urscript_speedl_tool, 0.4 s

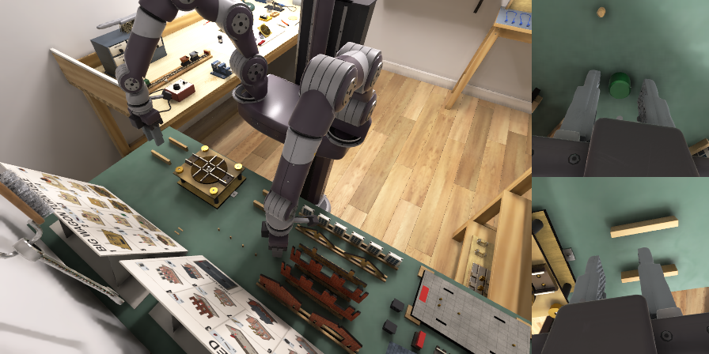R -377 616 678, 0 100 -1, -82 0 57, 35. L 40 726 336, 1 100 1, 8 -1 100, 39. Base. Camera 1508, 1 77 64, 100 -1 0

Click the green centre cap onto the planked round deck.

speedl(in_tool([0.000, 0.000, 0.000, 0.00, 0.00, 0.00]), a=5) # right
rq_move(161) # right
speedl(in_tool([-0.002, -0.001, 0.000, 0.00, -0.01, 0.00]), a=5) # left
rq_move(230) # left
set_base([0.000, 0.000, 0.000])
